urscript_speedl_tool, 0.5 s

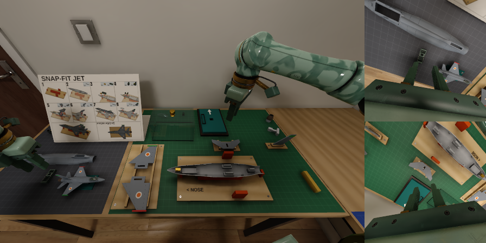R 184 304 363, -1 100 0, -64 -1 -77, 30. L -487 401 211, 1 100 1, 98 -1 18, 36. Base. Camera 1287, 0 68 73, 100 0 0

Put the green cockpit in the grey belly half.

speedl(in_tool([0.000, 0.000, 0.000, 0.00, 0.00, 0.00]), a=5) # right
rq_move(186) # right
speedl(in_tool([0.009, -0.022, 0.039, 0.01, 0.00, 0.16]), a=5) # left
rq_move(171) # left
set_base([0.000, 0.000, 0.000])
